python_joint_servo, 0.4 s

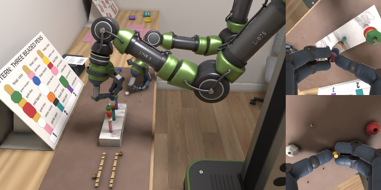R joints -6 -3 102 28 -68 136, 498 -124 12, 2 2 -100, -68 -73 -3, 3, tips 0 -10 129, 12 11 130, -12 9 131. L joints -10 23 96 -20 -106 -128, 574 133 158, -19 -24 -95, 62 73 -31, 5, tips 0 11 129, 12 -12 130, -12 -11 130. Torso joints 650. Base. Camera 423 858 666, 5 -82 -57, -100 -6 0
right.servo_j([-0.108, -0.045, 1.779, 0.493, -1.182, 2.367])
right.gripper.move(0.003)
right.move_thumb(0.000, -0.010, 0.129)
right.move_index(0.012, 0.011, 0.130)
right.move_middle(-0.012, 0.009, 0.131)
left.servo_j([-0.173, 0.399, 1.677, -0.342, -1.851, -2.230])
left.gripper.move(0.005)
left.move_thumb(0.000, 0.011, 0.129)
left.move_index(0.012, -0.012, 0.130)
left.move_middle(-0.012, -0.011, 0.130)
torso.move(0.650)
base.move(0.000, 0.000, 0.000)

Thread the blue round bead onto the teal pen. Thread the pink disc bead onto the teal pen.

right.gripper.move(0.000)
right.move_thumb(0.000, -0.009, 0.129)
right.move_index(0.012, 0.008, 0.129)
right.move_middle(-0.012, 0.008, 0.130)
left.servo_j([-0.174, 0.400, 1.676, -0.343, -1.851, -2.231])
left.gripper.move(0.003)
left.move_thumb(0.000, 0.010, 0.128)
left.move_index(0.012, -0.010, 0.129)
left.move_middle(-0.012, -0.009, 0.129)
